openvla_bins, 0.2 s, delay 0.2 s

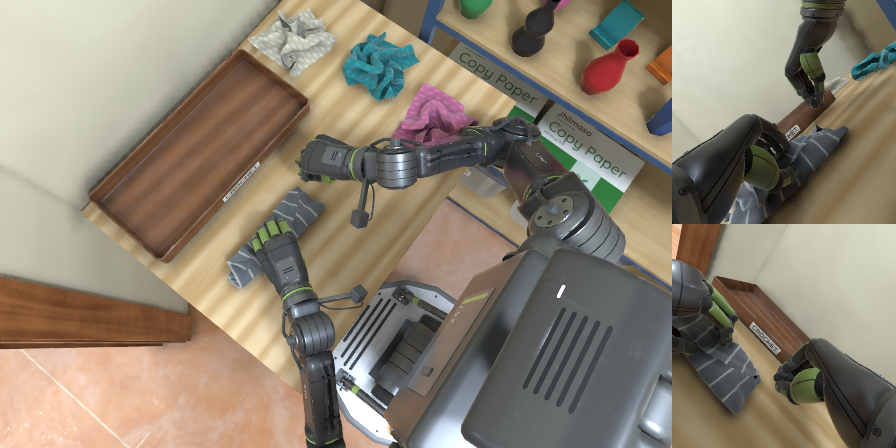R -52 -96 916, -27 14 95, -89 -41 -19, 0, tips 14 43 124, 22 52 126, 4 50 125, -13 50 122, -28 53 109. L -108 22 913, -26 -36 90, 30 85 43, 26, tips 15 -26 124, 21 -68 125, 4 -67 125, -13 -67 121, -28 -69 110. Base. Camera 933, 1 -25 -97

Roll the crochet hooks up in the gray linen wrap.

128 128 128 128 128 128 0 128 128 128 128 128 128 128 128 128 128 128 128 128 128 128 128 129 129 124 130 125 52 128 126 128 128 128 128 128 128 128 128 130 128 128 131 128 128 128 128
